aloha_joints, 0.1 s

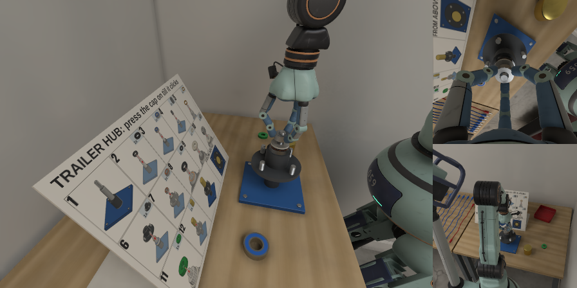R joints -9 6 128 -2 38 -168, 344 53 174, 1 0 -100, -100 3 -1, 26, tips 0 -22 147, 18 10 146, -17 10 146. Torso joints 273. Base. Camera 412 484 418, 17 -81 -56, -98 -21 1
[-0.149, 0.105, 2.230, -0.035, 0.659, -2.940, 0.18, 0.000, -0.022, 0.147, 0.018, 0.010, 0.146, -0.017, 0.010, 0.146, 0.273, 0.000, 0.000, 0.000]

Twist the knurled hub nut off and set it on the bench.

[-0.150, 0.098, 2.227, -0.040, 0.671, -2.930, 0.08, 0.000, -0.005, 0.139, 0.002, -0.003, 0.135, 0.001, -0.002, 0.135, 0.273, 0.000, 0.000, 0.000]
